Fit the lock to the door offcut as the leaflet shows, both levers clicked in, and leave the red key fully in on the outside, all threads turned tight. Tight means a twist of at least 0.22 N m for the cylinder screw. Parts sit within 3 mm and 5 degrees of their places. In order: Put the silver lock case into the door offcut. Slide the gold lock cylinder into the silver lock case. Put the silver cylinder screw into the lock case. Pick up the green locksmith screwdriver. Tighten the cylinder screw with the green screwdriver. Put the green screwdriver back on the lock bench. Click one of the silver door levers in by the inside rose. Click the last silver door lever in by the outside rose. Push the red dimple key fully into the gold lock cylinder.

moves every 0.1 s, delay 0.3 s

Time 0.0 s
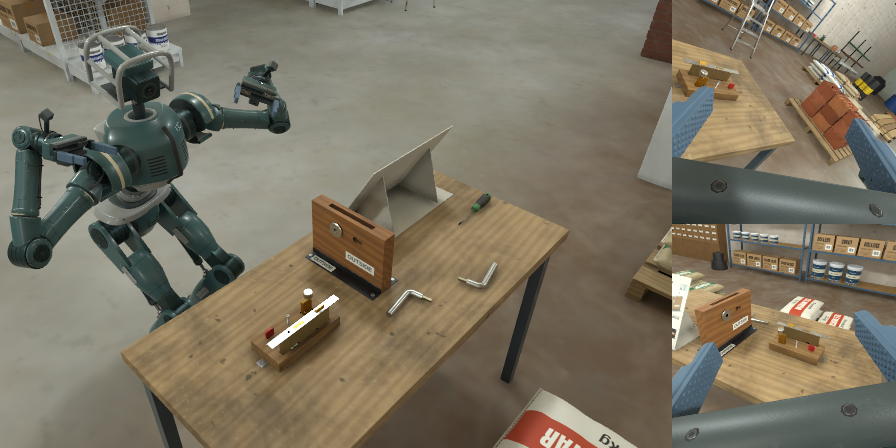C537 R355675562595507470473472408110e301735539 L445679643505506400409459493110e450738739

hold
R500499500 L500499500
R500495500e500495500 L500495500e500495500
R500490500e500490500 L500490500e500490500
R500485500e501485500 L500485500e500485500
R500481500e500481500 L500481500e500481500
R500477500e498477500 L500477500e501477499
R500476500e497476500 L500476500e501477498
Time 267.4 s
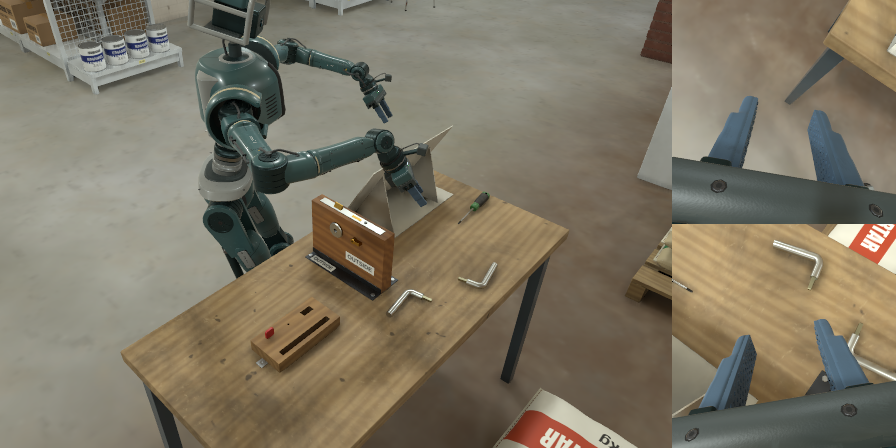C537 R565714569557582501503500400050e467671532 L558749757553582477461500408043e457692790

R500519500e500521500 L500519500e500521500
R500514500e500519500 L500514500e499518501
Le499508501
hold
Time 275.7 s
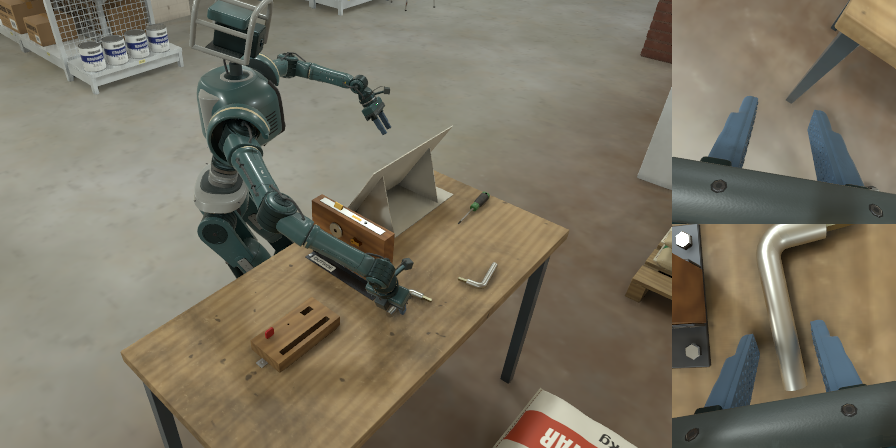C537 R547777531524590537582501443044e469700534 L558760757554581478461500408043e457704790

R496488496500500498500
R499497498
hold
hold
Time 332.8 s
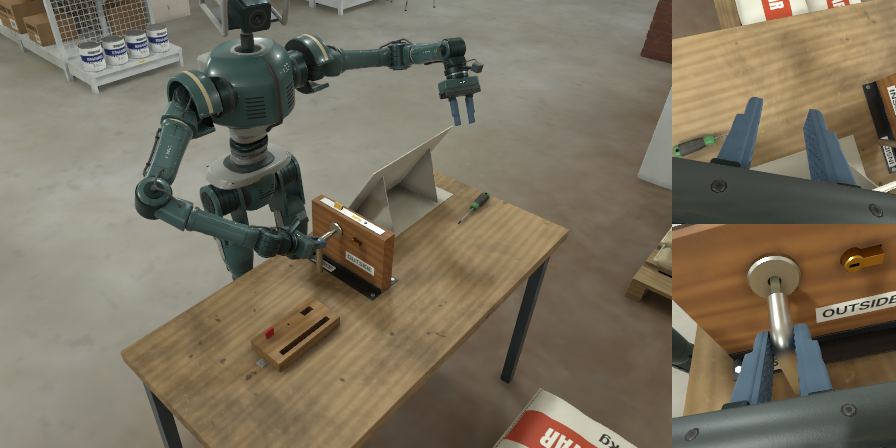C537 R496744563560549564573501431018e394690536 L600683622519582446406500467036e559666714

R504499504
R504499504
R504500504
R504500504
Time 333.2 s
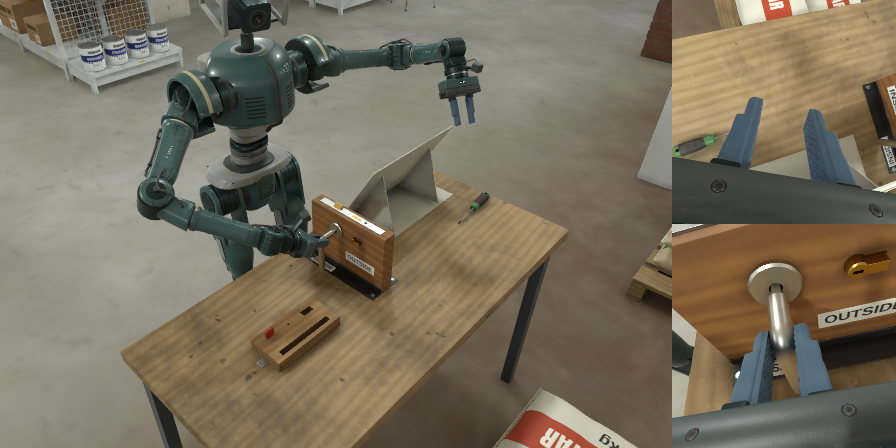C537 R498744564560549564573501431018e395690536 L600683622519582446406500467036e559666714

R503499504
R504499504
R504500504
R500500500500500500500
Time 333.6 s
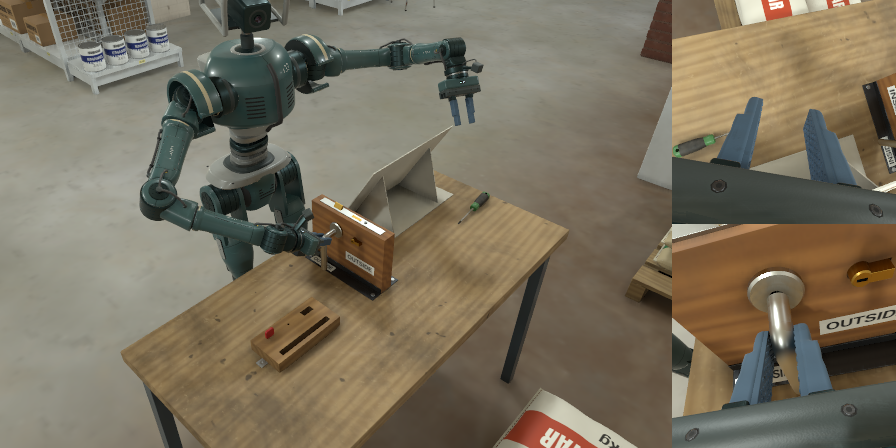C537 R499744566560549564573501431018e396690536 L600683622519582446406500467036e559666714

hold
hold
hold
hold
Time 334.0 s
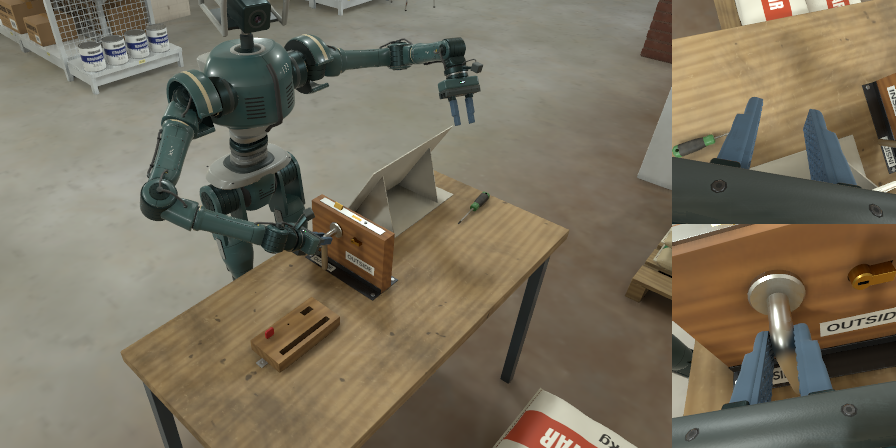C537 R500744566560549564573501431018e397690536 L600683622519582446406500467036e559666714

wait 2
R502499502
R504499503
R505499505
R506499506
R508499508
R509499510
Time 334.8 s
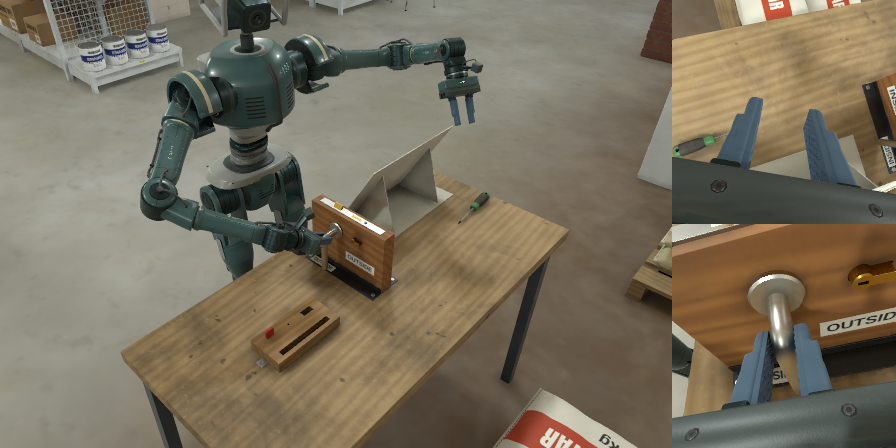C537 R500744566559549564573501431018e397690536 L600683621519582446406500467036e559666714

R510500511
R512500512
R502500501500500500500
R502500501501500499500
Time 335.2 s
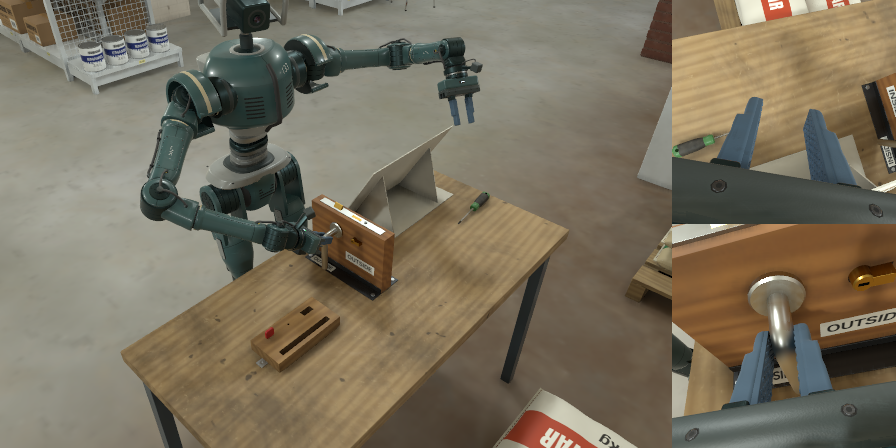C537 R500744566559550563573501431018e397690535 L600682621519582446406500467036e559666714

hold
hold
hold
hold
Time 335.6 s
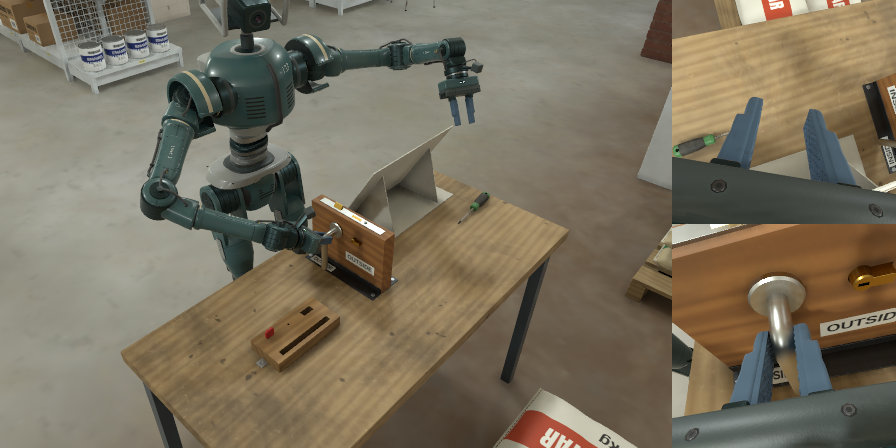C537 R500743567559550563573501431018e397690536 L601683622519582446406500467036e559666714

hold
R502500501
R501499500
R500499499
R499499498
hold
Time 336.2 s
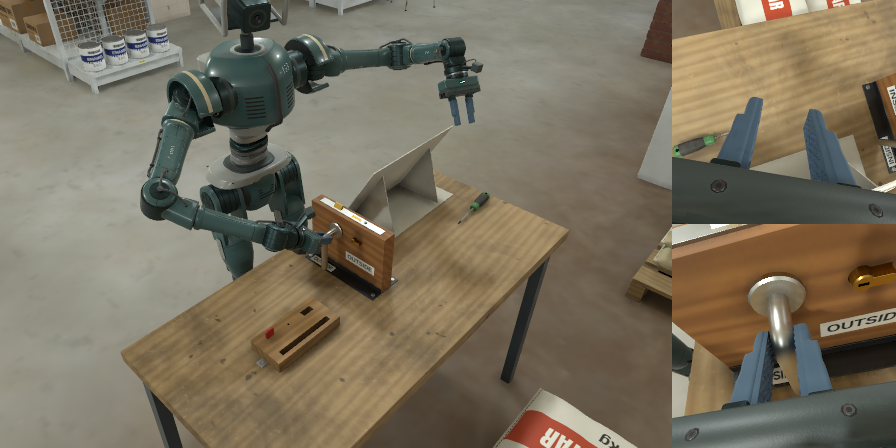C537 R500743567559550563573501431018e397690535 L600683622519582446406500467036e559666714

hold
R499499498500500500517
hold
hold
R499501499
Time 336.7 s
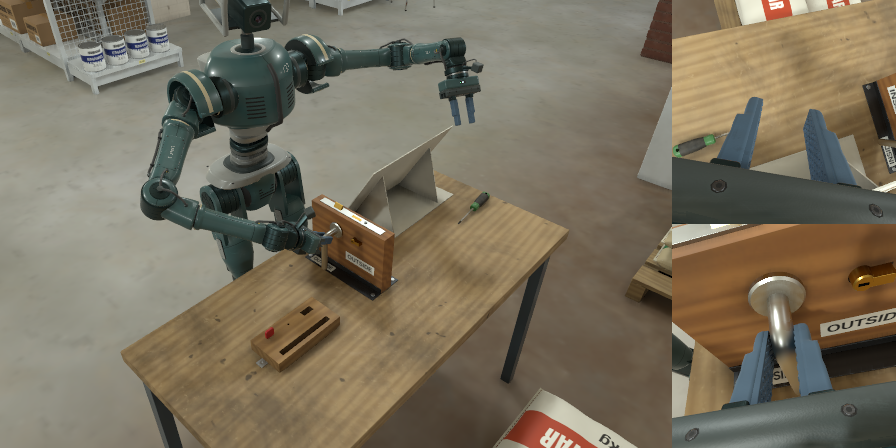C537 R500743566559550563573501431020e397690536 L600683622519582446406500467036e559666714

hold
hold
hold
hold
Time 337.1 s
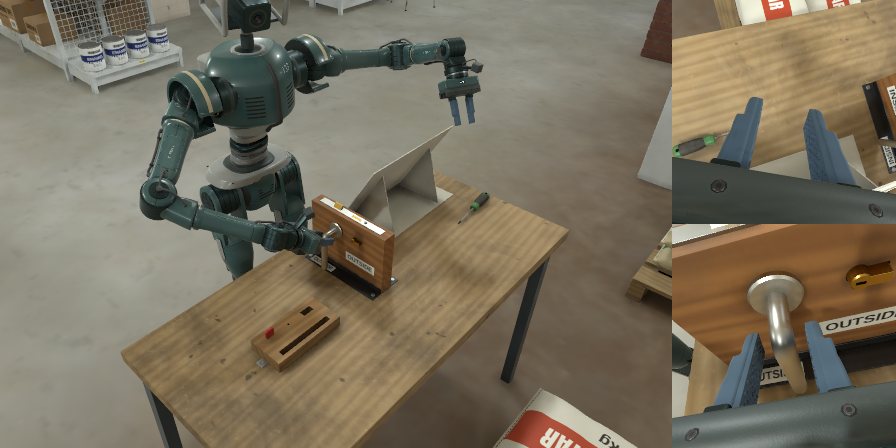C537 R499743566559550563573501431035e396690536 L600683622519582446406500467036e559666714

hold
hold
R499501500
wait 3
R493494492
R485487483501500500515
R479483474500501501500
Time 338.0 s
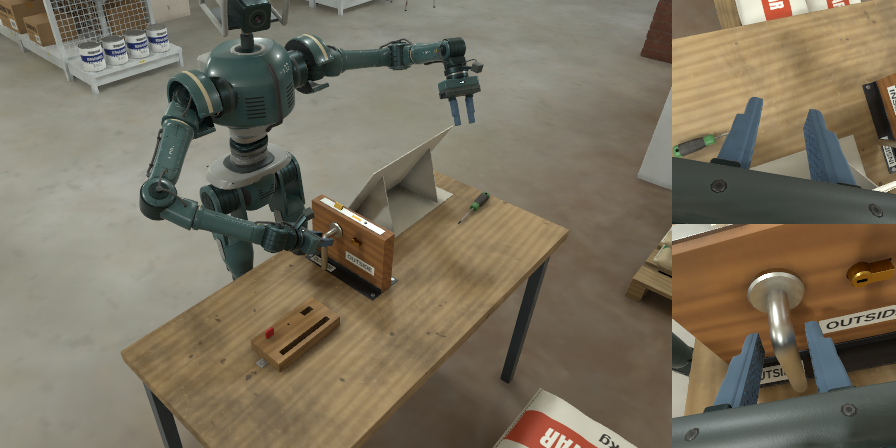C537 R499744566559550563573501431035e396690536 L600683622519582446406500467036e559666714

R476482467500504503500
R476485460500510508500
R477489455500516513500
R481494458499519516500
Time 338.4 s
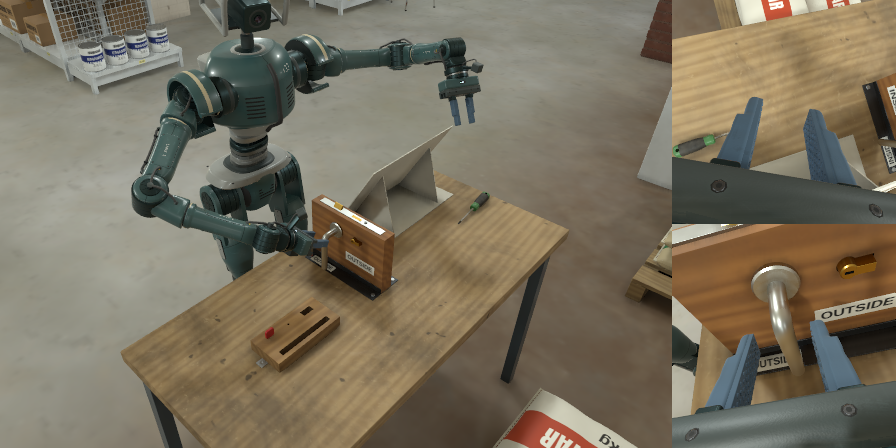C537 R492738557560551562572502430050e388685535 L600683622519582446406500467036e559666714

R486498463499521517500
R489500469500521517500
R489501471500521517500
R490501472499521517500e501482497
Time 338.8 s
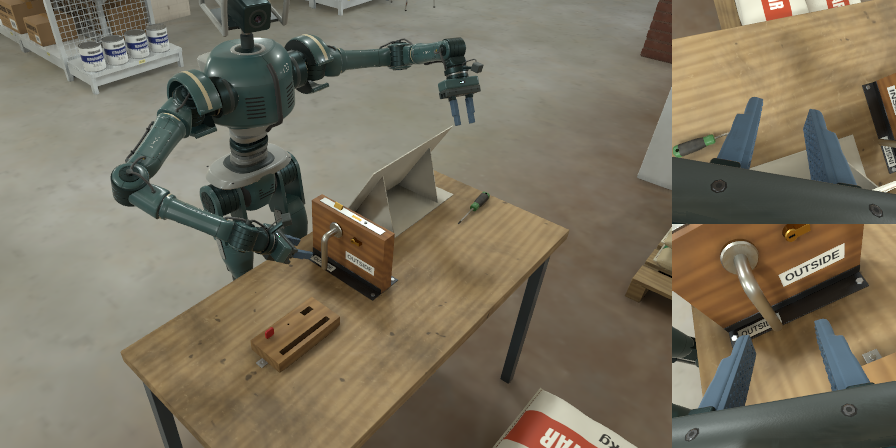C537 R483734539562563547551514415050e380676535 L600683622519582446406500467036e559666714

R490501473499521517500
R490502474499521517500
R490504475500522518500
R489503475500522518500
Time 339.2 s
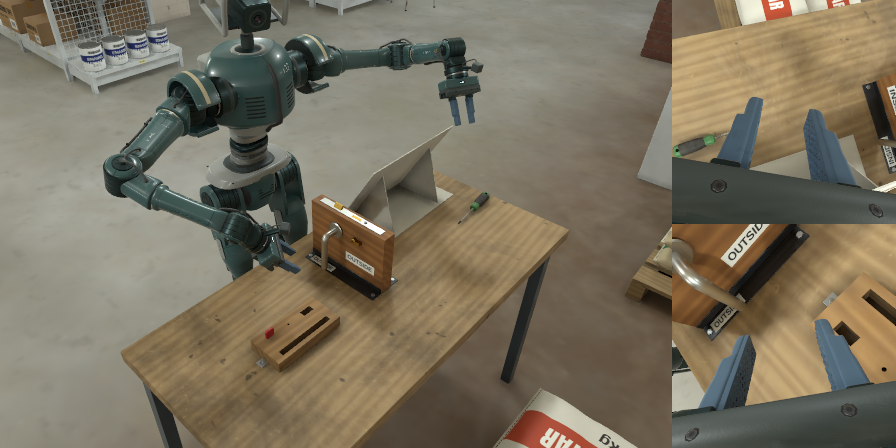C537 R478734527555579528517522404050e380669534 L600683622519582446406500467036e559666714

R489504475499521518500
R489505475499521518500
R489505475499521518500
R488507473499521517500
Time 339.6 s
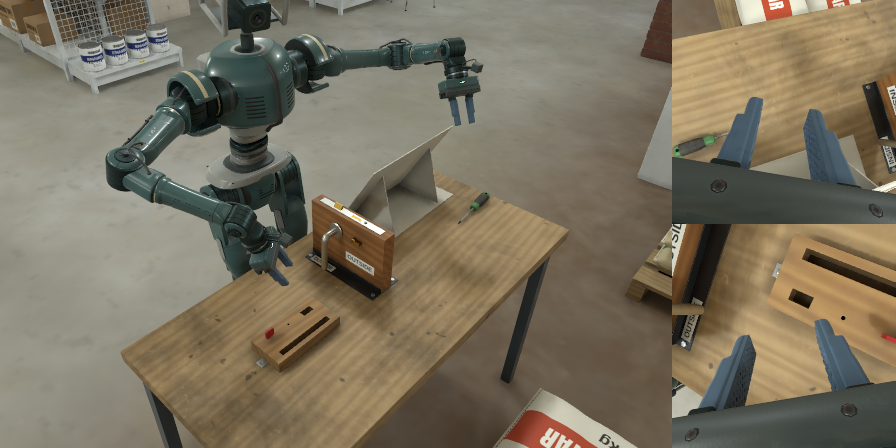C537 R474736516539591512480521404050e385665532 L600683622519582446406500467036e559666714

R487511471499521517500
R487518472499519515500
R489524475499514512500
R493525483500508507500
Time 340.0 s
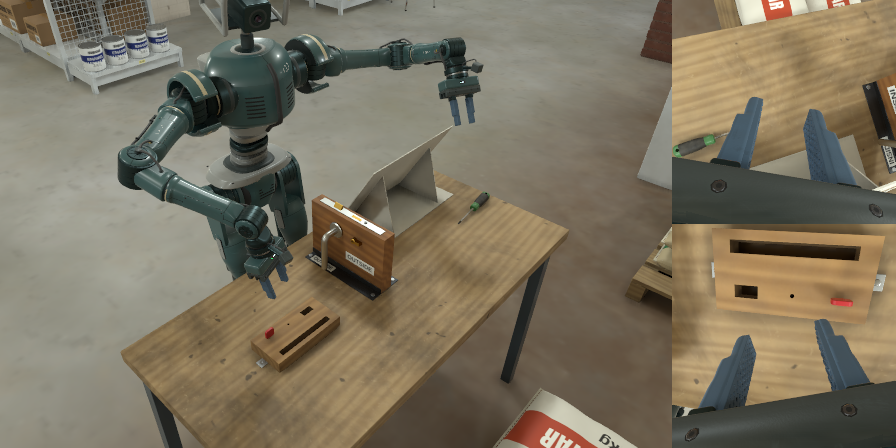C537 R469739504516599502447510416050e395664530 L600683622519582446406500467036e559666714

R497521493500503503500
R499512498
hold
hold
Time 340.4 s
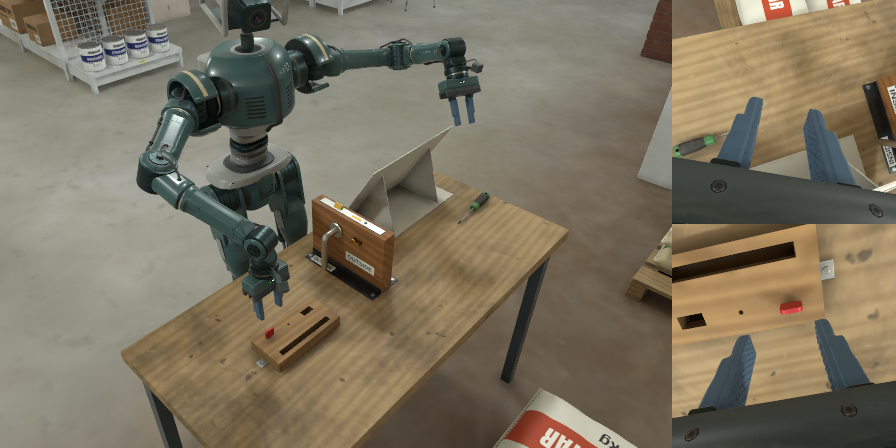C537 R465748495501600501432501427050e403668530 L600683621519582446406500467036e559666714

hold
hold
R499511500500501500500
R498523501
R498530501500501500500
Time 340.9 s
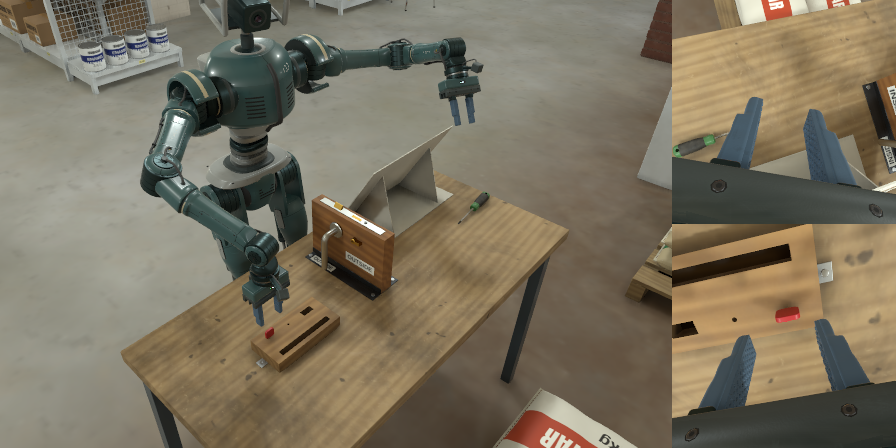C537 R465750495500600500432501427050e404669530 L600683622519582446406500467036e559666714

R498528500500501499500
R499525500
R500519500
R500511501
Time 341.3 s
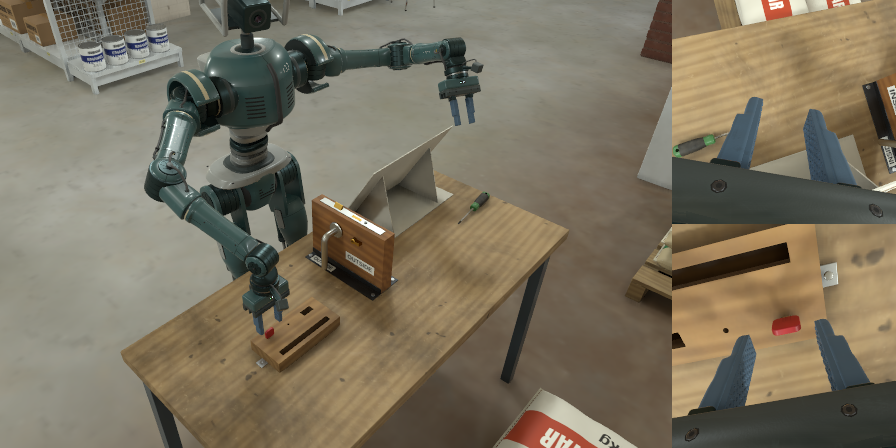C537 R464761495501600501431501428050e406674531 L600683622519582446406500467036e559666714

hold
hold
hold
R500500500500500501460
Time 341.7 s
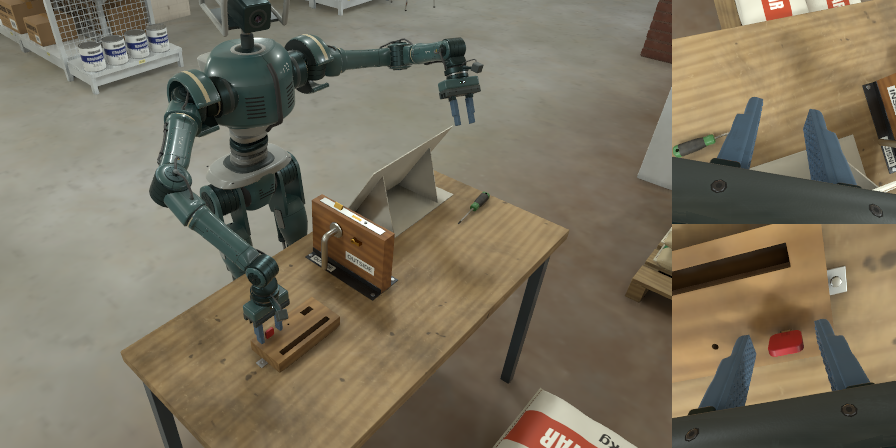C537 R464767496501600501431501428050e407677531 L600683622519582446406500467036e559666714

R500500500500500500460
R500500500500500500460
hold
hold
hold
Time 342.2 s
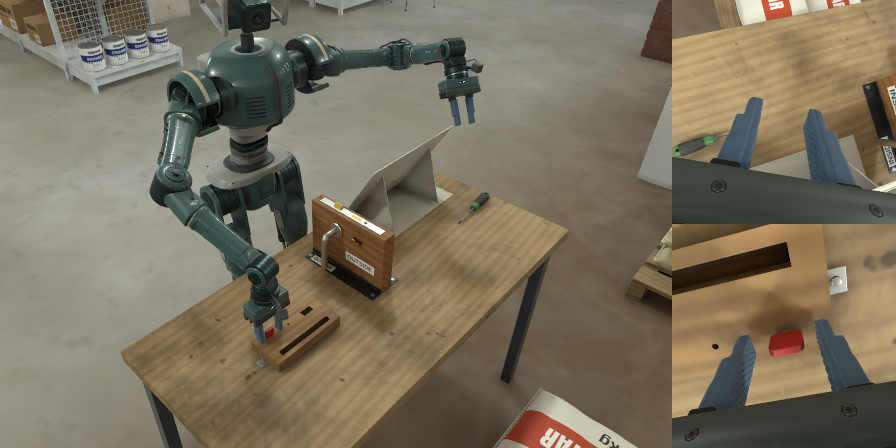C537 R464767495501600500431501428050e407677531 L600683622519582446406500467036e559666714

R500500500500500500460
hold
hold
hold
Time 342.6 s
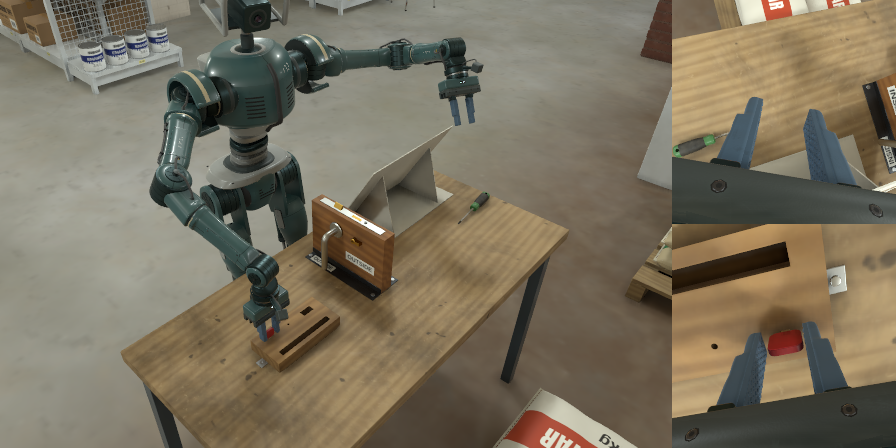C537 R464767495501600500431501428026e407677531 L600683622519582446406500467036e559666714

R501498500e502496499
R501490501500500499500
R502480501
R504471503500500498500
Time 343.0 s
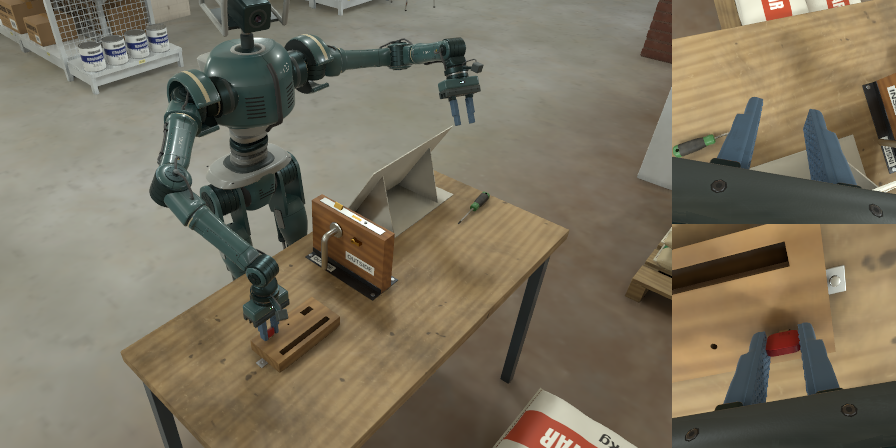C537 R464766495501600500430501428025e408677531 L600683622519582446406500467036e559666714

R508468507501498496500
R515471515501494490500
R522479523501489484500
R525487526500486480500
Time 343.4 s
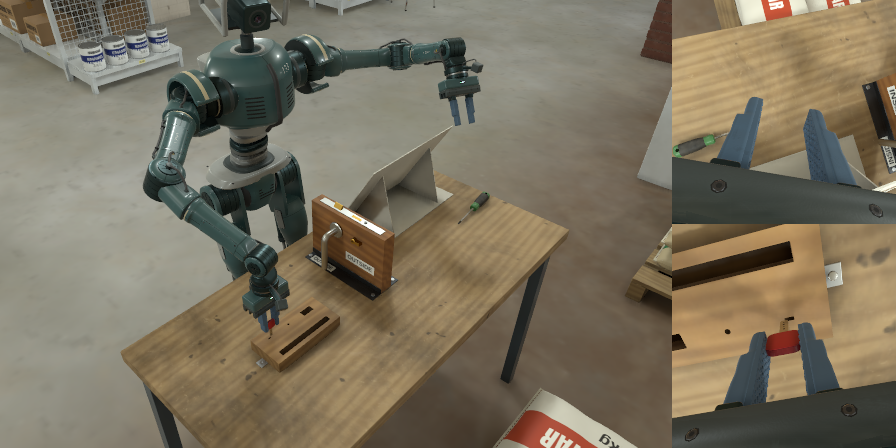C537 R466756497504600500432503427025e403671530 L600683622519582446406500467036e559666714

R524495525501485478500
R523498524501484477500
R521500522500485477500
R521500522500485477500
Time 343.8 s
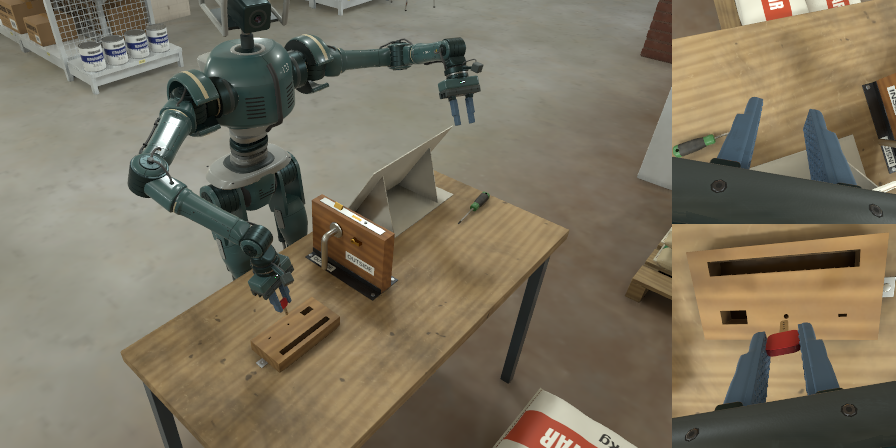C537 R476749507531595504450520416025e393671531 L600683622519582446406500467036e559666714

R520500521500485478500
R518501521500485478500
R518501521500484478500
R518501521500484478500
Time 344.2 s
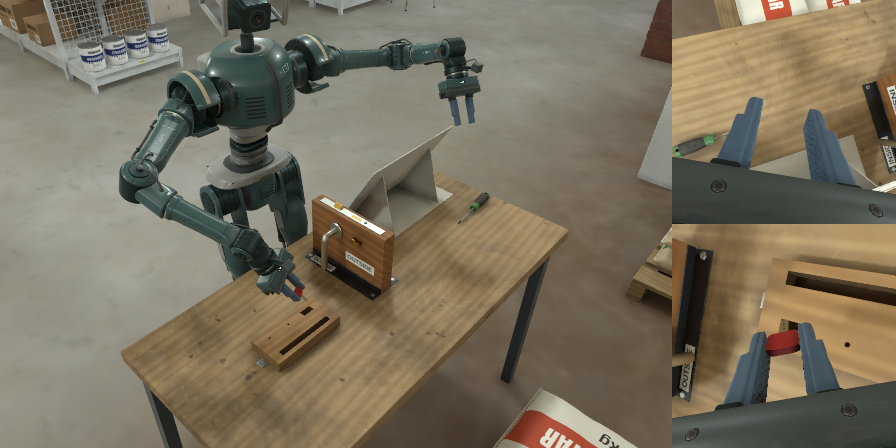C537 R485749517559580515480532407025e387677533 L600683622519582446406500467036e559666714

R518501522500484478500
R517501522500484478500
R517500523500484477500
R517499523500485477500
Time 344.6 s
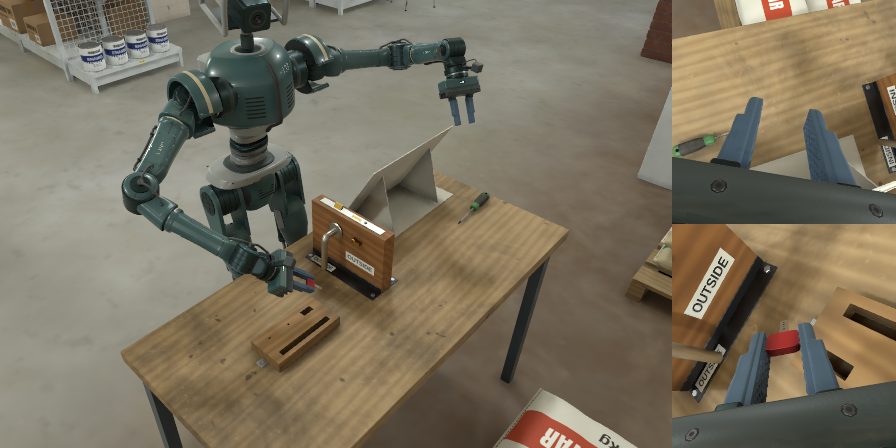C537 R493749526576557531513534407025e387689537 L600683622519582446406500467036e559666714

R516499524500485478500
R516499525500484478500
R517498525500484477500
R516497524500485478500
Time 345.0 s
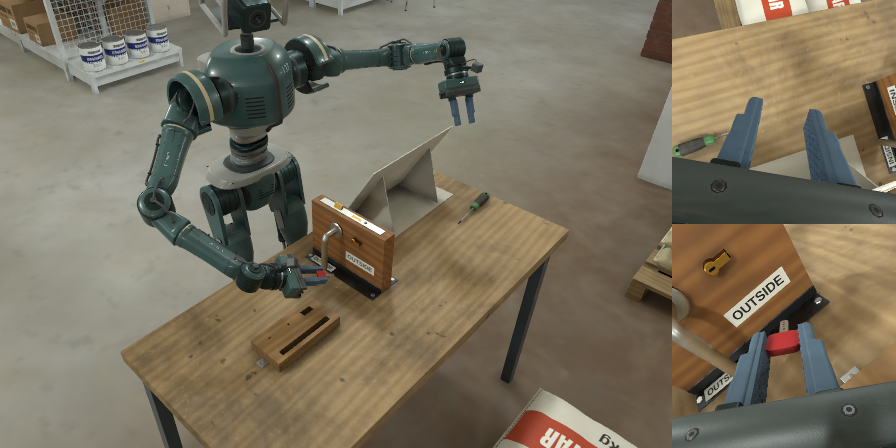C537 R500749536582529550544524414025e394703543 L600683622519582446406500467036e559666714

R514497522499487481500
R511497517499490486500
R507498511500493491500
R503499505500496496500
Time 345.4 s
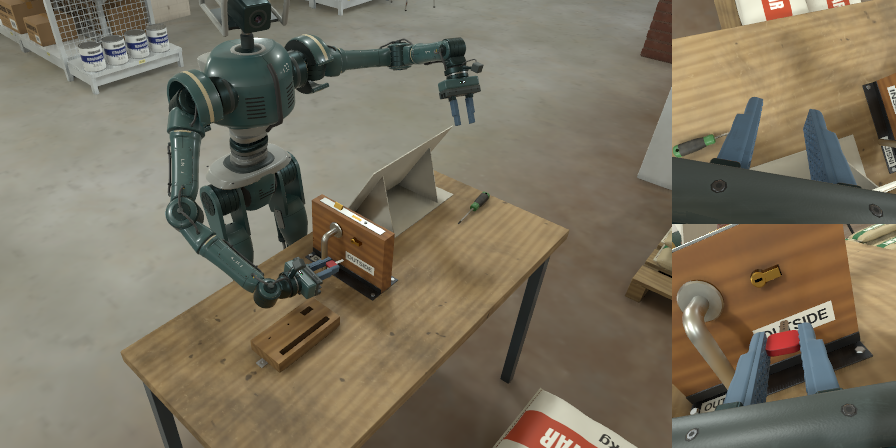C537 R506748546574503567566506426025e411712549 L600683622519582446406500467036e559666714

hold
hold
R501491501498501501500
R502483503497501501500
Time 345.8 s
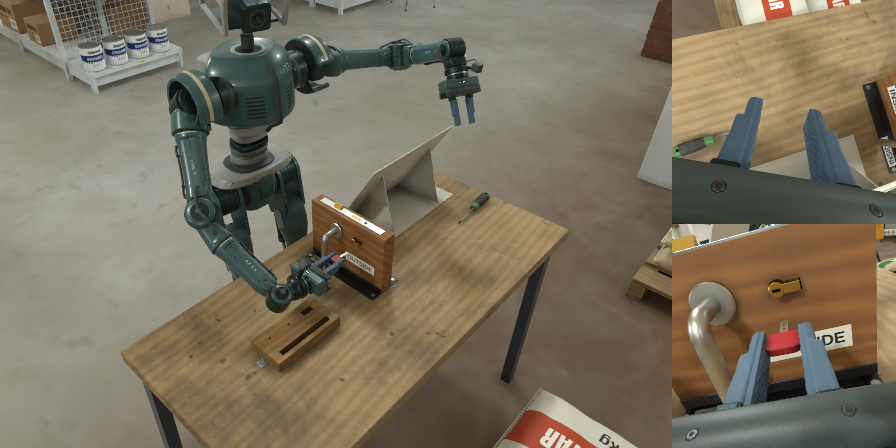C537 R508747549570497572572500430025e418713551 L600683622519582446406500467036e559666714

R503483506498501501500e484493491
R505488508499500501500
R505493505
hold
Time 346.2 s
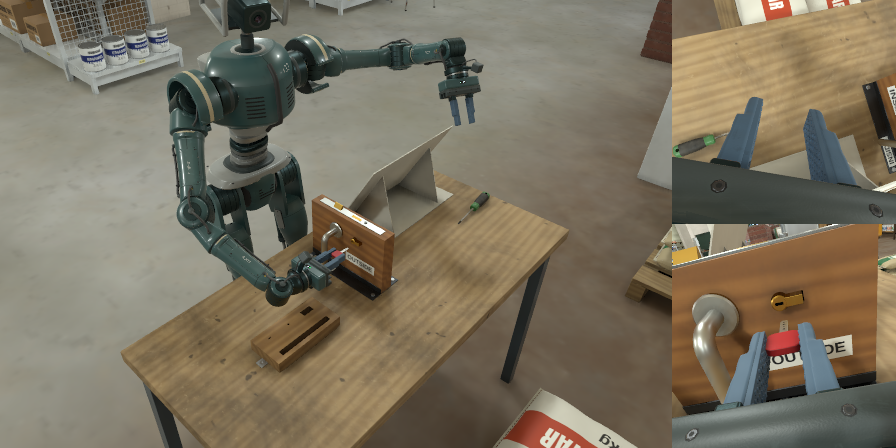C537 R509742550570500571571499430025e412711548 L600683622519582446406500467036e559666714

R500500500
hold
hold
R502500501
R503501503
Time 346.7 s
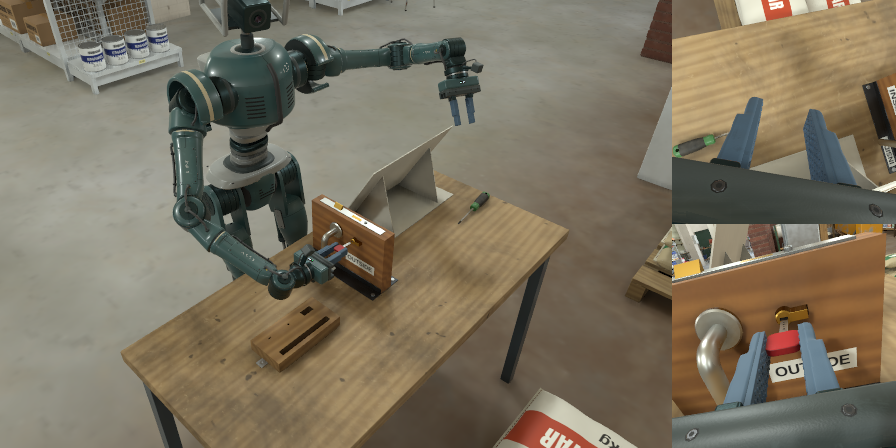C537 R510740552570501571571499430025e411710548 L600683622519582446406500467036e559666714

R504501504499500500500
R504500504
R504500504
R504500504
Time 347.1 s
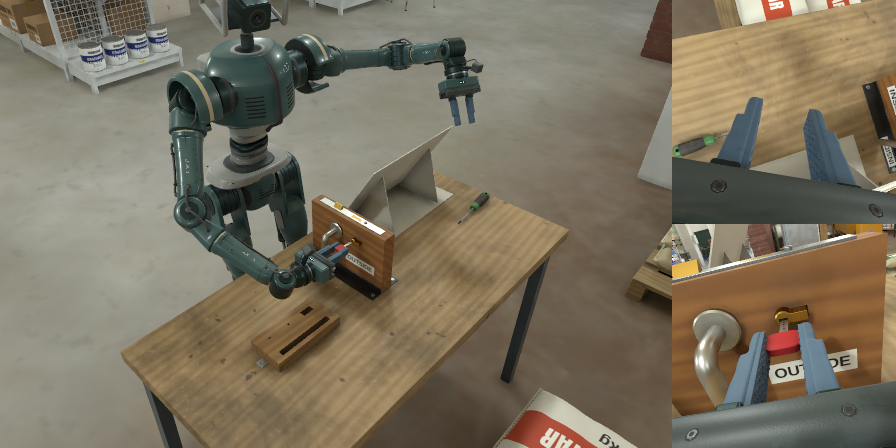C537 R511740553570501571571499430025e412711548 L600683622519582446406500467036e559666714

R504500504
R504500504
R504500504
R504500505
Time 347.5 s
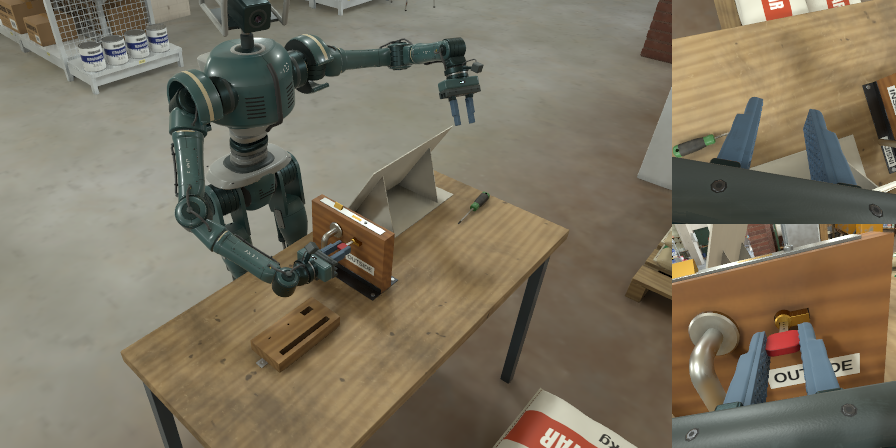C537 R513740554570502571571498430025e413711548 L600683622519582446406500467036e559666714

R504500504
R504500504
R504500504
R503500504
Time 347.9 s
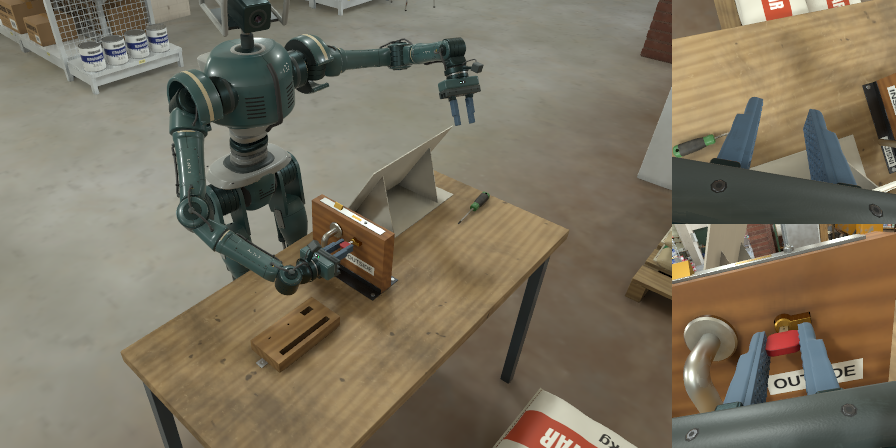C537 R514741556570502571571498430025e414711549 L600683622519582446406500467036e559666714

R502500502
R501500501
hold
hold
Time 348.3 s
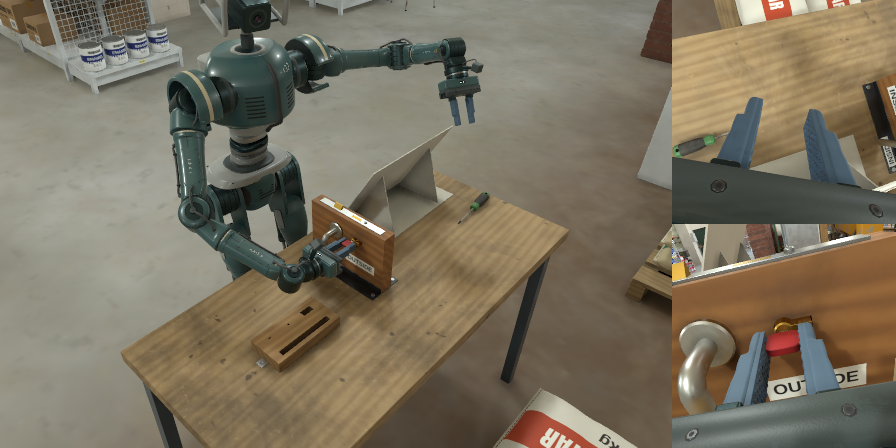C537 R516741557570502571571498430025e414712549 L600683622519582446406500467036e559666714

hold
R501500501
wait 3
R500500500503500503500
R500500500507500507500
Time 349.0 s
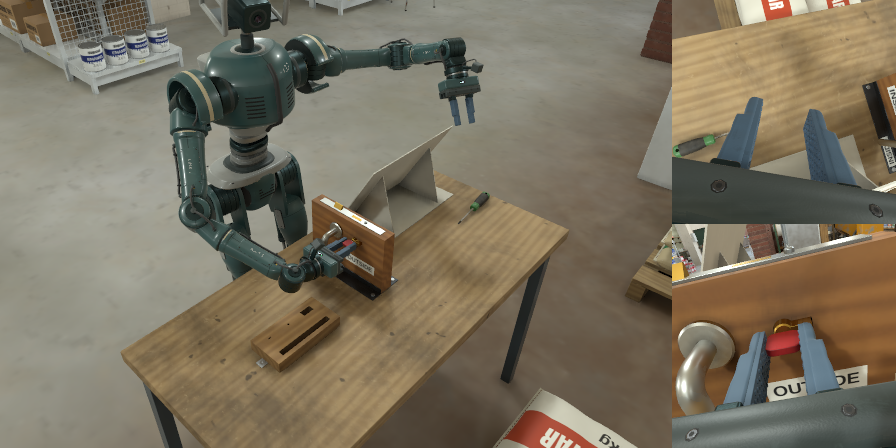C537 R516741558570502571571498430025e415712549 L600683622519582446406500467036e559666714

R500500500508500509500
R500500499507500508500
R500500500505500505500
hold
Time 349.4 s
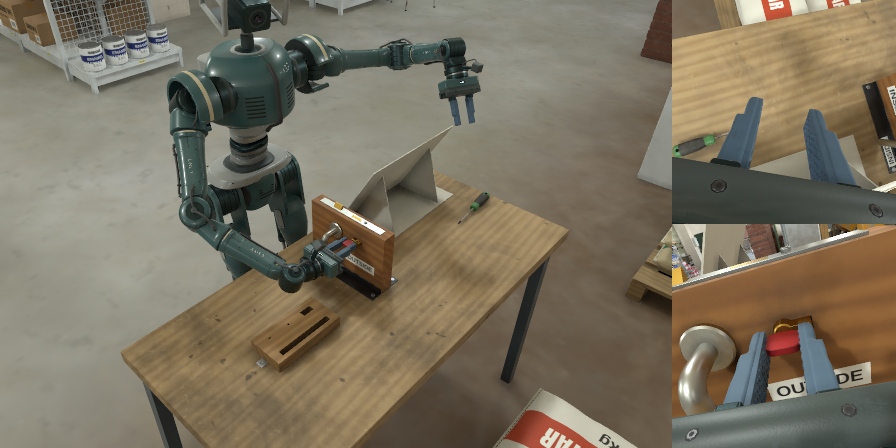C537 R516741558570502571571508430025e415711549 L600683622519582446406500467036e559666714

R500500500500500501500
hold
hold
R499499499
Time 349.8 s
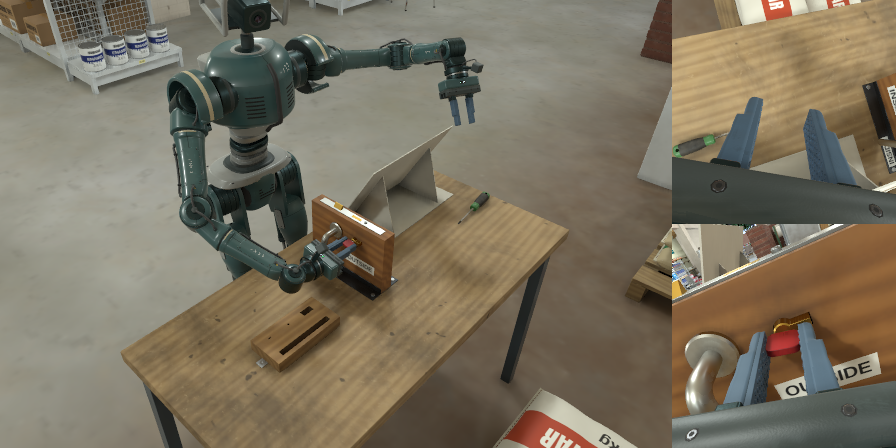C537 R516741558570502571570516431025e415711549 L600683622519582446406500467036e559666714

R498499498
R498499497
R498499497499500500500
R498499498497500497500
R499499498494500494500
R500500500493500491500
R500500501493500491500
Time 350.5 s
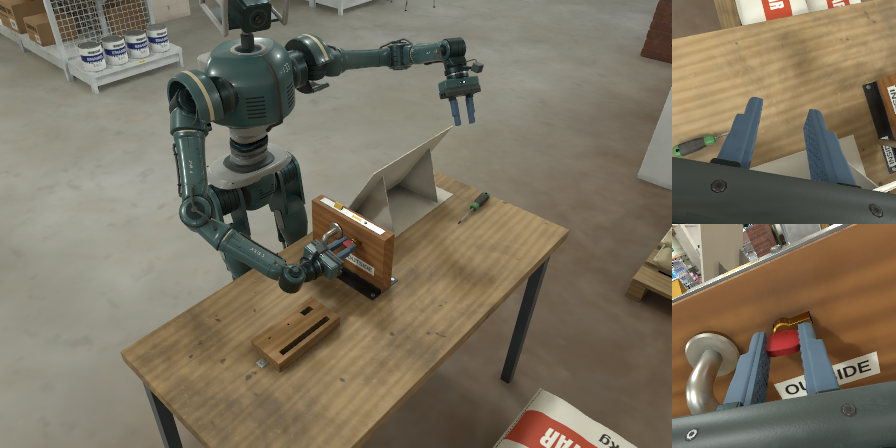C537 R516741557570503572571514431025e415711548 L600683622519582446406500467036e559666714

R500500501495500495500
hold
hold
R500500500501500500518
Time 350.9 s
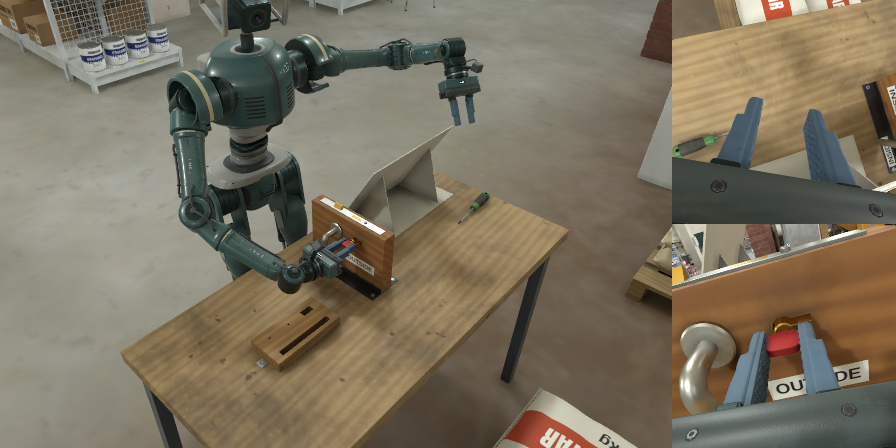C537 R516741557570502571571499430025e414712549 L600683621519582446406500467036e559666714

hold
hold
R500500500
hold
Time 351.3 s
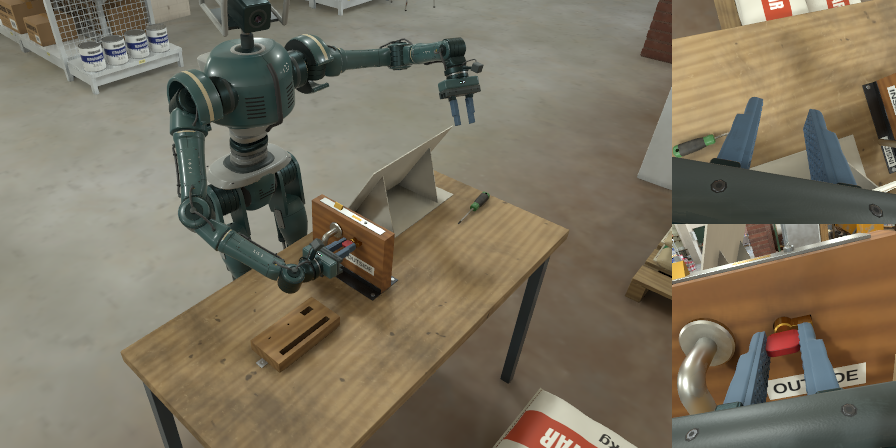C537 R516741557570502571571499430030e414712549 L600683622519582446406500467036e559666714

hold
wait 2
R492500492
R484499484
R478497477
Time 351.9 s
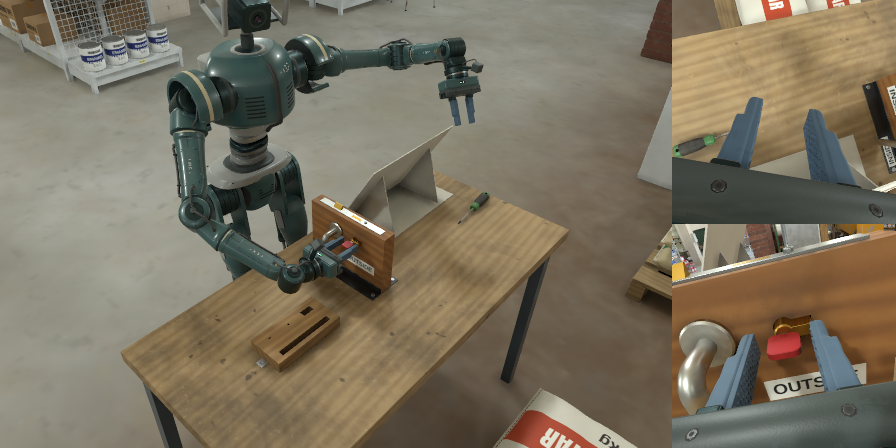C537 R516741557570502571571499430043e414712549 L600683622519582446406500467036e559666714

R476492475
R476478476
R479464479
R483459483
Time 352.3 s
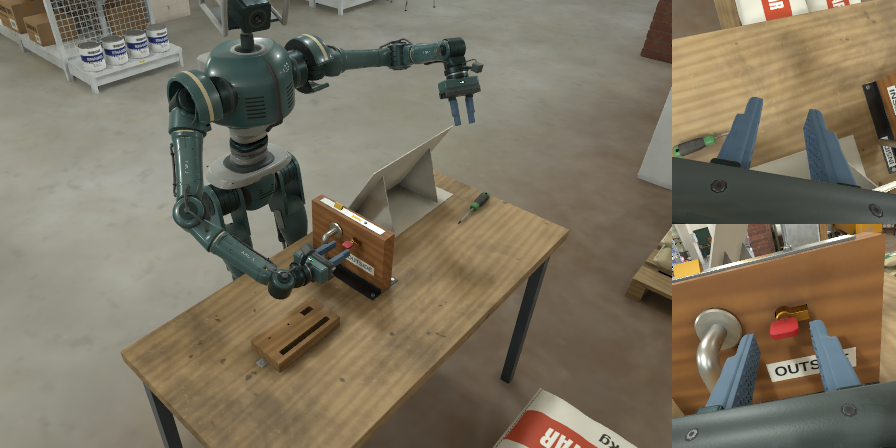C537 R507739548570502571571499430043e410710547 L600683622519582446406500467036e559666714

R487461485e480480488
R490470489
R493480492
R496490496
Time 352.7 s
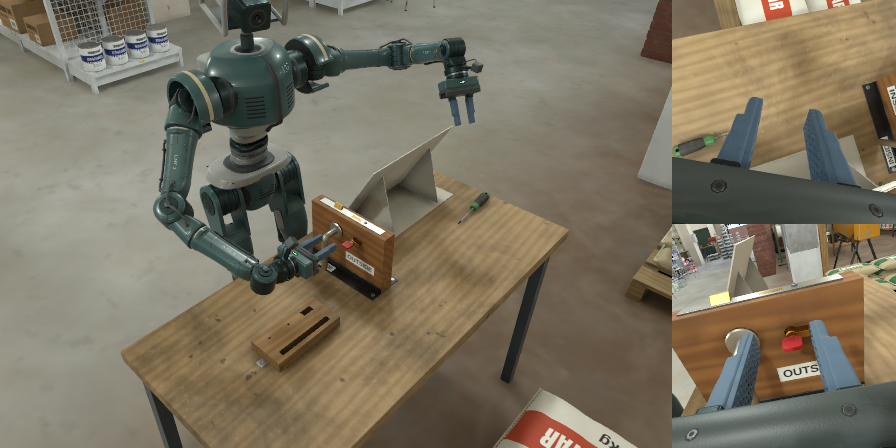C537 R499723541570502571571499430043e400702541 L600683622519582446406500467036e559666714

hold
R500500500
hold
hold
